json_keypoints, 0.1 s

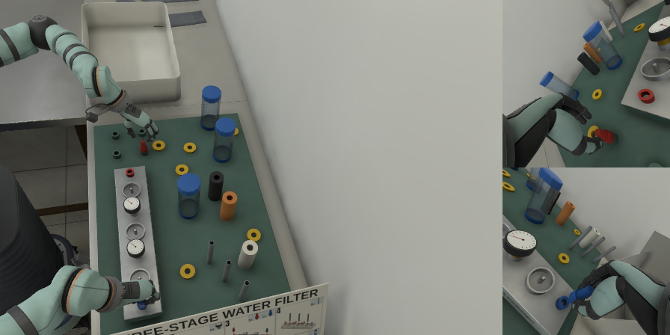R 466 -416 105, 0 0 -100, 99 -11 0, 15, tips 13 23 104, 18 52 106, 3 49 105. L 565 41 92, 0 0 -100, -88 48 0, 33, tips 13 -17 104, 18 -62 105, 3 -63 105. Base. Camera 489 -687 985, 31 49 -81, 92 -36 14
{"right": {"points": [465.8, -416.6, 225.3, 448.9, -414.3, 105.2, 483.4, -418.0, 105.3], "thumb": [13.2, 23.4, 104.3], "index": [18.2, 52.4, 105.5], "middle": [3.3, 48.8, 105.4]}, "left": {"points": [565.5, 40.5, 211.9, 541.8, 53.5, 92.0, 588.3, 28.0, 91.8], "thumb": [12.7, -16.8, 104.2], "index": [17.9, -62.4, 105.2], "middle": [3.5, -62.5, 105.2]}, "base": [0.0, 0.0, 0.000]}

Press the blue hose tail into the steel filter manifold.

{"right": {"points": [466.1, -415.5, 225.3, 456.5, -414.1, 105.3, 476.4, -416.2, 105.3], "thumb": [14.5, 32.8, 102.1], "index": [17.6, 45.1, 103.4], "middle": [3.4, 46.2, 104.1]}, "left": {"points": [566.1, 41.6, 211.4, 542.4, 54.6, 91.5, 589.1, 29.0, 91.3], "thumb": [12.8, -16.9, 104.3], "index": [18.0, -62.5, 105.4], "middle": [3.5, -62.4, 104.7]}}
